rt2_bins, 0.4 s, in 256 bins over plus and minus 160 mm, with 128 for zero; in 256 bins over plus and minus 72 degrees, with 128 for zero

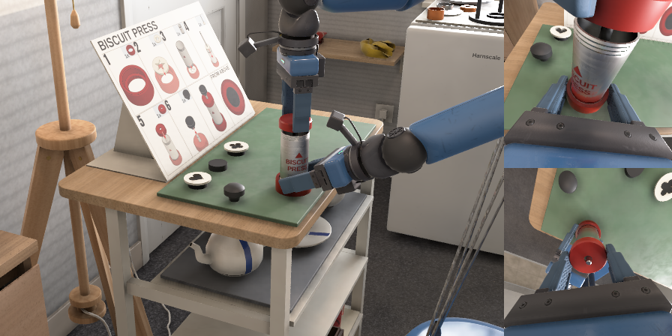R 471 159 151, 0 0 -100, 45 -89 0, 58. L 464 161 34, 85 -26 -45, -30 -95 0, 66. Base. Camera 273 1286 579, 22 -88 -42, -97 -24 0

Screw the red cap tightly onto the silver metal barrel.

0 128 128 116 128 128 117 121 128 128 128 128 128 128 101 128 128 128
